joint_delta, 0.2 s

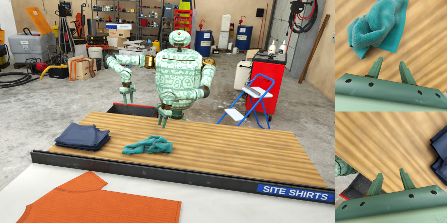R joints 115 72 -118 123 117 -88 20, 389 -323 1020, 5 7 -100, 82 -57 0, 46. L joints 70 0 -67 62 87 -99 32, 558 -44 945, 14 -20 -97, -79 -61 1, 46. Torso joints 375. Base. Camera 2019 206 1697, -91 -13 -40, -16 99 3

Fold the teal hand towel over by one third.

R494501504497502496456500 L512435506385473553397500 B500500500
